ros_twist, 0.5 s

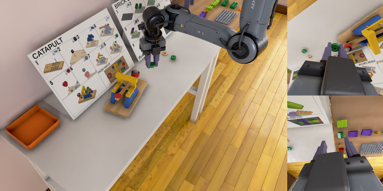R 379 -282 138, 0 0 -100, 0 -100 0, 60. L 322 271 131, 0 0 -100, 66 75 0, 25. Base. Camera -33 975 782, 33 -59 -73, -87 -49 1

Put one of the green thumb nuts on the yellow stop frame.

right_twist: {linear: {x: 0.000, y: 0.000, z: 0.000}, angular: {x: 0.00, y: 0.00, z: 0.00}}
right_gripper: {position: 0.060}
left_twist: {linear: {x: 0.092, y: 0.179, z: 0.045}, angular: {x: 0.00, y: 0.00, z: 1.65}}
left_gripper: {position: 0.000}
cmd_vel: {linear: {x: 0.000, y: 0.000}, angular: {z: 0.000}}
